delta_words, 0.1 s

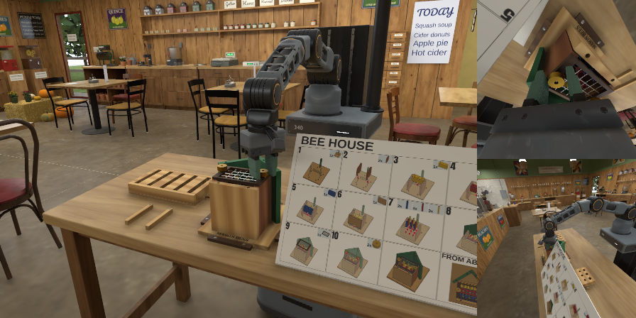R 51 296 757, 0 100 0, -90 0 -43, 33. Base. Camera 468, -1 33 94, 100 3 0

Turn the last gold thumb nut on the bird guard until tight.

R ccw 12
